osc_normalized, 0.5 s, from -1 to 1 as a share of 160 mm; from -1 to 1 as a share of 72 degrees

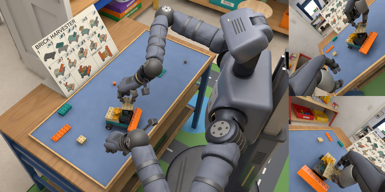R 464 18 891, -1 0 -100, 99 15 0, 9, tips 15 31 124, 15 65 125, 7 44 63, -10 43 56, -22 42 51. L 424 248 880, -1 0 -100, -90 43 1, 23, tips 15 -28 125, 23 -66 125, 6 -66 125, -10 -41 66, -21 -40 59. Base. Camera 191 772 1859, 17 -63 -76, -97 -25 0

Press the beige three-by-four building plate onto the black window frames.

[0.009, 0.172, -0.093, 0.001, -0.006, -0.104, 1.00, 0.000, 0.000, 0.000, 0.000, 0.000, 0.000, 0.000, 0.000, 0.000, 0.000, 0.000, 0.000, 0.000, 0.000, 0.000, 0.000, 0.000, 0.000, 0.000, 0.000, 0.000, 0.52, 0.000, 0.000, 0.000, 0.000, 0.000, 0.000, 0.000, 0.000, 0.000, 0.000, 0.000, 0.000, 0.000, 0.000, 0.000, 0.000, 0.000, 0.000]
